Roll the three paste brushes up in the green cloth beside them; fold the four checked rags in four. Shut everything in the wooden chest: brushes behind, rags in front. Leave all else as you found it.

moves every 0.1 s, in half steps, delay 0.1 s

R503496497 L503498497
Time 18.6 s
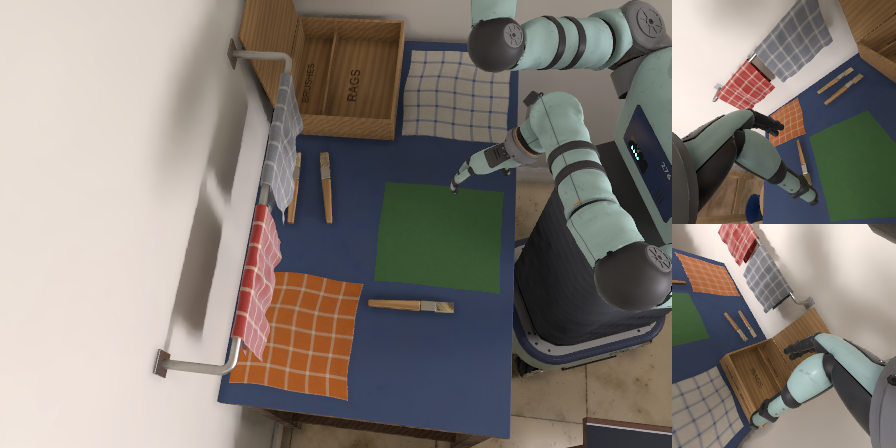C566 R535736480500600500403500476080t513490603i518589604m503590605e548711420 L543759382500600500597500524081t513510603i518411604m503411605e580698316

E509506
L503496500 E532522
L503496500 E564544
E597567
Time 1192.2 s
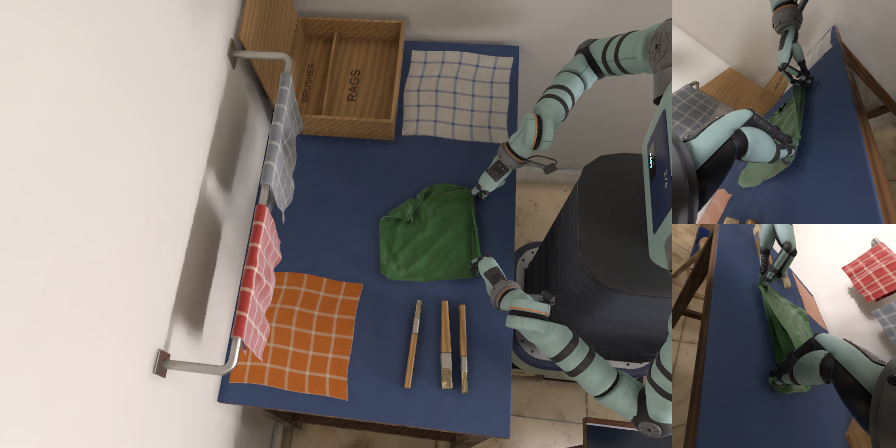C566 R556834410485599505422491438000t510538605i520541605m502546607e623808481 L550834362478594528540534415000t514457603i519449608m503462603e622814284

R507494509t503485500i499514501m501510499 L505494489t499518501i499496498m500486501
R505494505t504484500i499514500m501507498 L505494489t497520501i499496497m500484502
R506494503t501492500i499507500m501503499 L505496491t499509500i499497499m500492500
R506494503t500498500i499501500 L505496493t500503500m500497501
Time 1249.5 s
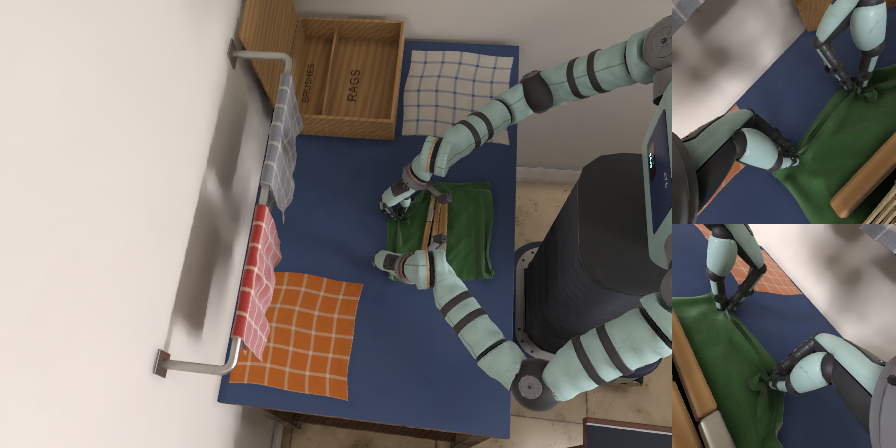C566 R505836400503599486402500481000t513531606i518542606m504543605e586799454 L500836367504599514595500467000t513471606i518459605m504458606e564784294

Rt501518494i499492497m500496498 Lt501482495i499508497m500502498
Lt501482494
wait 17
R502500502500500502500t501520493i499490496m500495498 L502498500t501481493i498510495m500504498
R504496501 L504494499500500502500t501480493i498511495
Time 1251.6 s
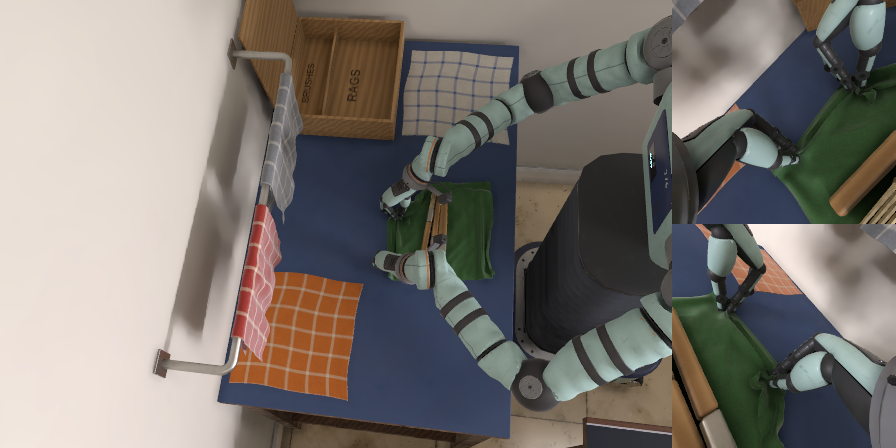C566 R505836400503599486402500481000t513532606i518543606m504542605e586799455 L501836367505599513595500467000t514469606i518458605m503457605e564784294

R506490501501500504500i498489496 L506488501501500504500
R508482501499500506500t501521493 L508480499501500506500t500485495i498509496
R510476501499500506500m501495498 L510474499503500506500t499489496i498507497m501502499
R510474501499500506500i499488495 L510474499503500506500e500490488
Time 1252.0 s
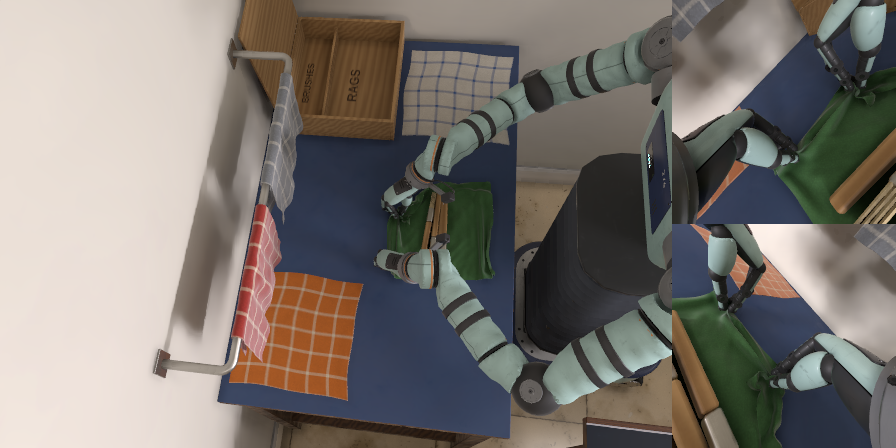C566 R506832400498599486402496481000t512533606i517543606m504543606e588800456 L502832367500599515594504468000t513467605i518456606m503457605e565784291

R508476501499500506500 L508478499501500506500
R506480499499500506500m500494497 L506480499501500506500t500490497
R506484499499500504500t501521493 L506484499502500504500
R506488501 L504488499
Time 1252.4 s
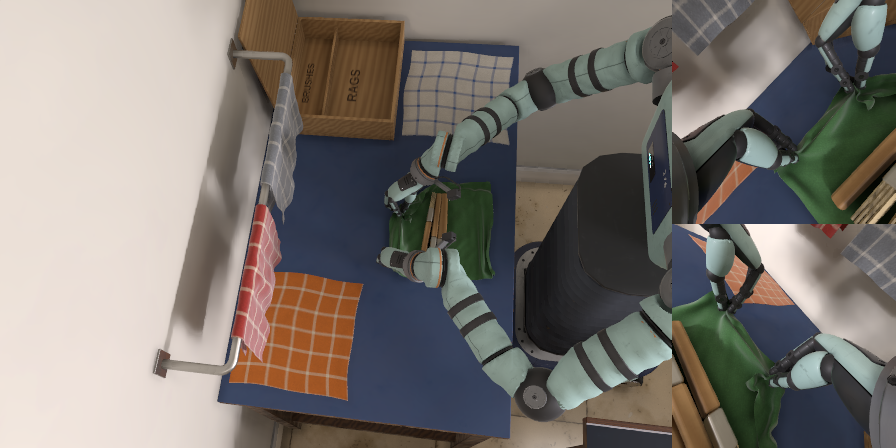C566 R507829400495599485402492481000t513533606i521542606m504542606e589801457 L503829367497599516594508468000t513467605i519457606m504456605e565782289

L504492501500500502500
Ri496488495m500493497
Rt501522493
hold
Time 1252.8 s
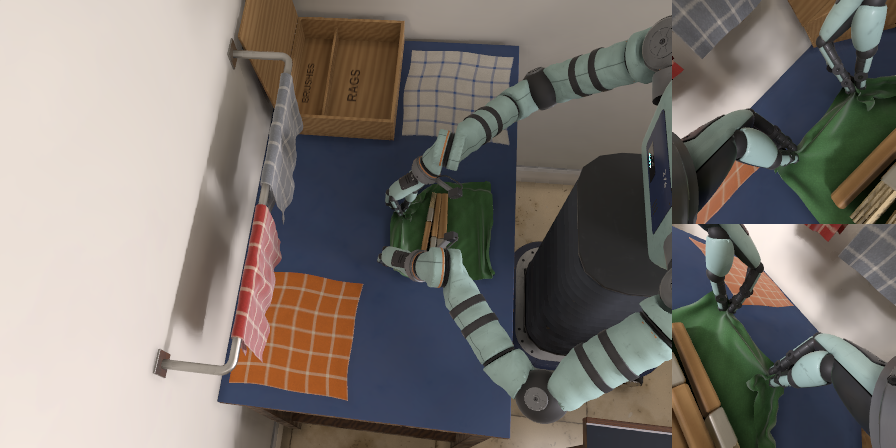C566 R507828400495599485402492481000t512534606i522540605m503542606e589801458 L503828367496599516594509468000t513467605i519457606m504456605e565782289

Ri494491496
Rm501492497
Rt503521493i495490496
Ri499488495m502491496
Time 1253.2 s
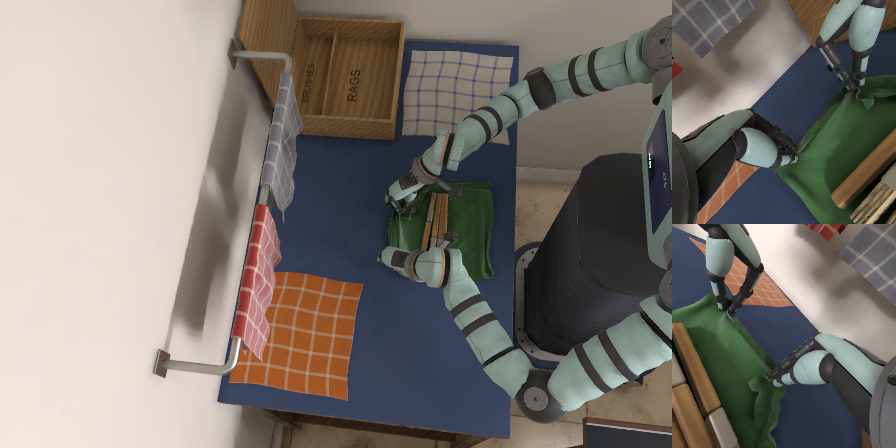C566 R507828400495599485402492481000t508535605i516542605m501544607e589801458 L503828367496599516594509468000t513467605i519457606m504456605e565782289

hold
hold
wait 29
R504494499500500502500 L504494499
R508490501499500504500 L508490499501500504500
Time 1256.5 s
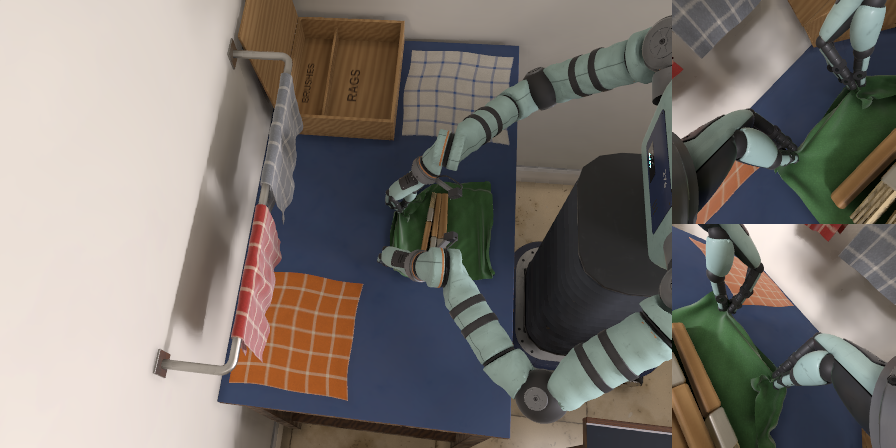C566 R507828400494599485402491481000t507534605i515542605m502545608e589801458 L503828367496599516594509468000t513467605i519457606m504456605e565782289

R514484502499500506500 L514484498503500506500
R518480502499500508500 L520480497503500508500
R522480499499500510500 L524480497503500510500
R524480499497500510500 L526480497503500510500
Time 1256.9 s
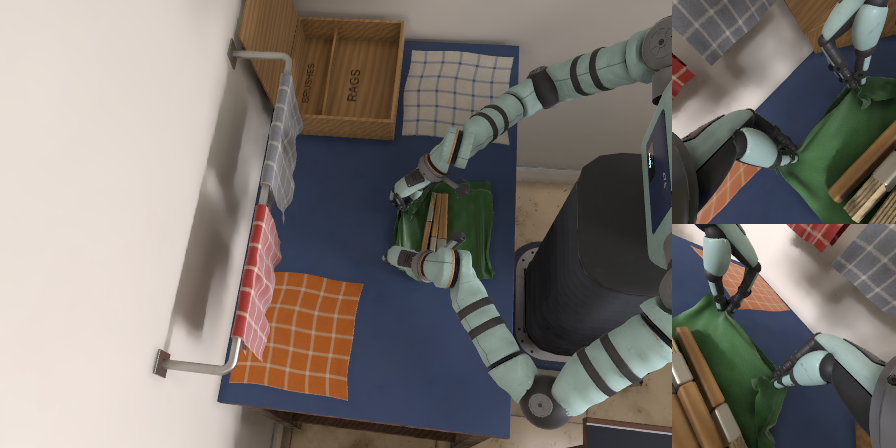C566 R511825400488598484403485481000t507534605i515542605m502545608e593803460 L506825367490598518594515468000t513467605i519456606m504456605e568783285

R526484501497500508500 L526484497503500510500
R526486501499500508500 L528486496503500510500
R528488498499500510500 L530488496503500508500
R530490498497500510500 L530490496503500508500
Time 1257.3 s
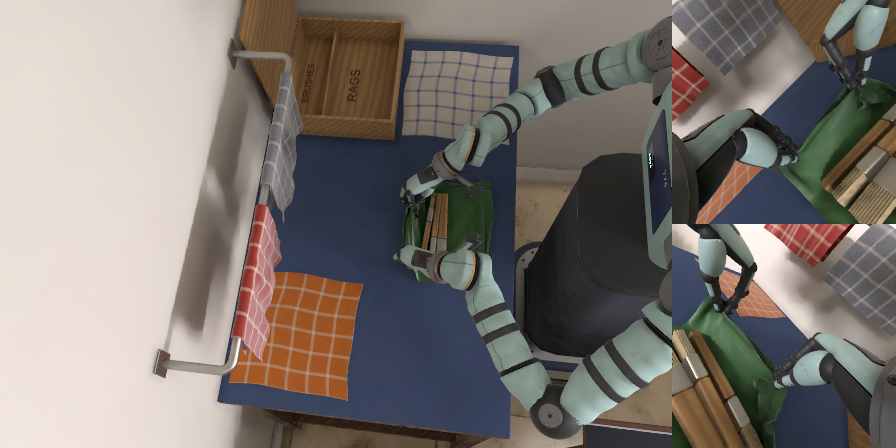C566 R516822399481597482404478481000t507534605i515541605m502545608e598806462 L512822366484597521592522469000t513467605i519456606m504456605e572786282

R532494498497500508500 L530494496503500510500
R532498496499500508500 L530498496503500510500
R530500496499500508500 L530502496503500508500
R530504498497500508500 L530504496503500508500
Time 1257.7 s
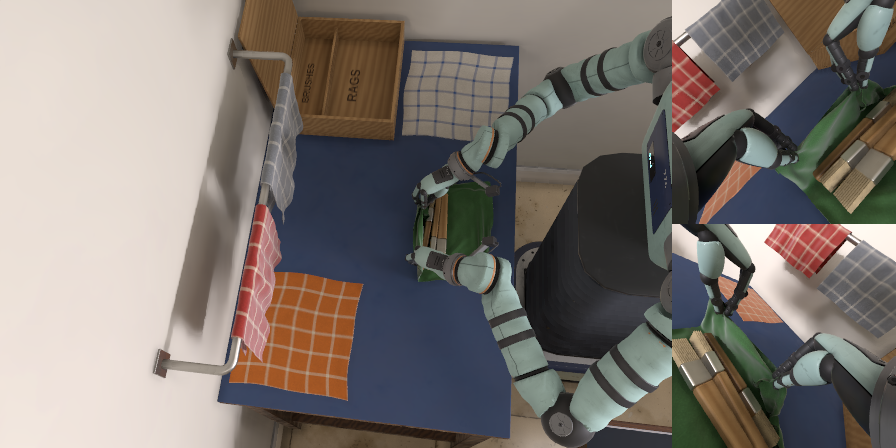C566 R522822398474595481406471482000t507534605i515541605m502545608e604809463 L518822365477595523591529469000t513467605i519456606m504456605e578789279

R530508498497500510500 L530506498503500510500
R530508496499500510500 L530508498501500510500e523514489
R528512496499500508500 L528512496501500508500
R524514499499500508500 L526516497503500508500
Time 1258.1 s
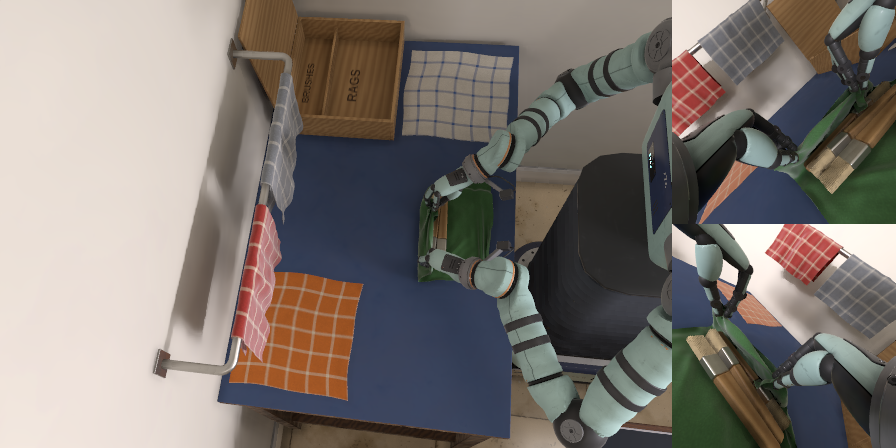C566 R528824398468592480408464482000t507534605i515541605m502545608e612813464 L524824364471592524588536470000t513467605i519456606m504456605e583793276

R522514499499500508500 L524516497503500510500
R522514499497500508500 L522512497503500508500
R518510500497500506500 L516508498503500506500
R512506498499500504500 L512506500
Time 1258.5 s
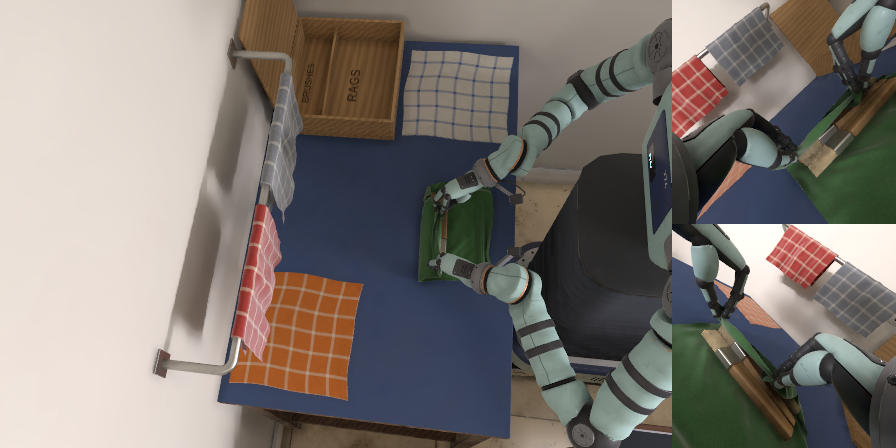C566 R532827397462590478411459483000t507534605i515541605m502545608e619815465 L528827364466590527586542471000t513467605i519456606m504456605e590797275

R506502499500500502500 L506502501500500502500
hold
hold
hold
R504498499 L504498499
